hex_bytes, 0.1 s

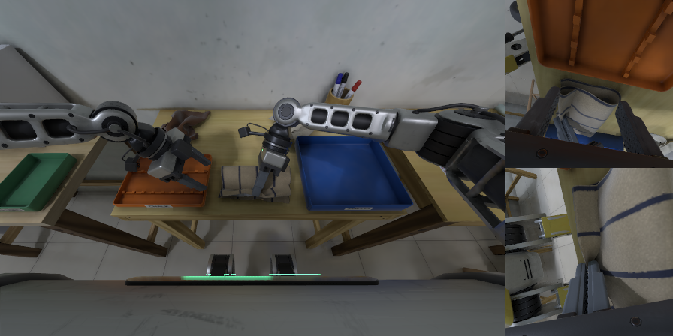R 11 405 199, -35 74 -58, 1 62 79, 2. L -131 379 235, 53 85 0, 1 0 100, 68. Base. Head 0 56. Camera 441, 0 83 56, 100 0 0

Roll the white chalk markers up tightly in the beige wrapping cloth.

800800800800800800FFF8017E07FD8268478C3465800800800800800
